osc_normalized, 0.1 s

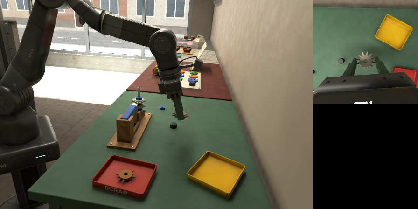R 507 465 978, 17 24 -96, 82 -57 0, 54. Base. Camera 1022 42 1277, -78 50 -38, 53 85 4

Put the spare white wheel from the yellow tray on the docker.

[-0.140, -0.012, 0.037, -0.005, 0.003, 0.017, 0.13, 0.000, 0.000, 0.000]
